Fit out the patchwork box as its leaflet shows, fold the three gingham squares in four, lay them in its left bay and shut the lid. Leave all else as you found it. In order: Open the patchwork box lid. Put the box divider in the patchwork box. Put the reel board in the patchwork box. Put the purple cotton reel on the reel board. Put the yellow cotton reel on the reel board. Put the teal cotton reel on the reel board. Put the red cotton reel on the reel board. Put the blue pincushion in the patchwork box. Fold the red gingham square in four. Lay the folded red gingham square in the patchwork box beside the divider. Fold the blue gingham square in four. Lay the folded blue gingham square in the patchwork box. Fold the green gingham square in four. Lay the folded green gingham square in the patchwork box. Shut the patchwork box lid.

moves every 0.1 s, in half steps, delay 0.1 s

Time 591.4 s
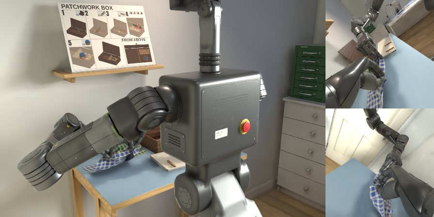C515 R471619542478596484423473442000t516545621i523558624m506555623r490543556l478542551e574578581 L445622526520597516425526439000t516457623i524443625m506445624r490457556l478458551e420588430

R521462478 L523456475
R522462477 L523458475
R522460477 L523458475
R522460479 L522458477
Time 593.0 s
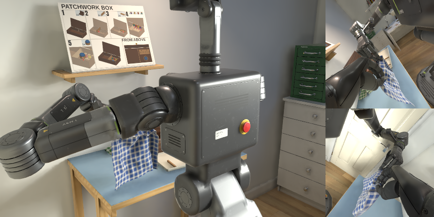C515 R488589522479596484423474442000t516545621i523558624m506555623r490543556l478542551e580561586 L464589504520597517425526439000t516457623i524443625m506445624r490457556l478458551e417569412

R514484483 L515482481
R511486488 L511486485
R508492491 L508490491
R505494494 L506494497
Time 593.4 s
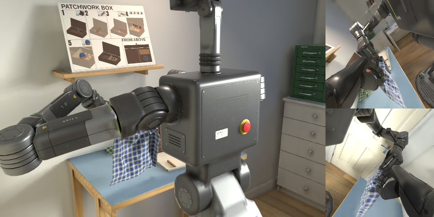C515 R490586518479596484423474442000t516545621i523558624m506555623r490543556l478542551e580559586 L466586500520597517425526439000t516457623i524443625m506445624r490457556l478458551e417565408

L504496498
L503498500
hold
hold
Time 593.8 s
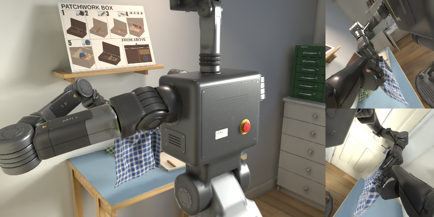C515 R491585517479596484423474442000t516545621i523558624m506555623r490543556l478542551e580558586 L467585500520597516425526439000t516457623i524443625m506445624r490457556l478458551e418564408

hold
hold
R501500501
hold
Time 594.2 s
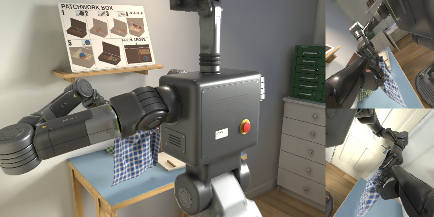C515 R491585517479596484423474442000t516545621i523558624m506555623r490543556l478542551e580558586 L467585500520597516425526439000t516457623i524443625m506445624r490457556l478458551e418564408

hold
hold
hold
hold
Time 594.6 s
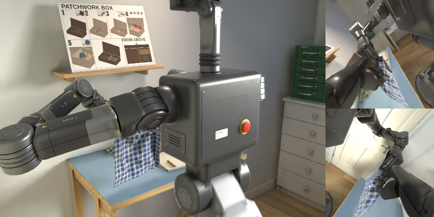C515 R491586518479596484423474442000t516545621i523558624m506555623r490543556l478542551e580558586 L467585500520597516425526439000t516457623i524443625m506445624r490457556l478458551e418564408

hold
hold
hold
hold
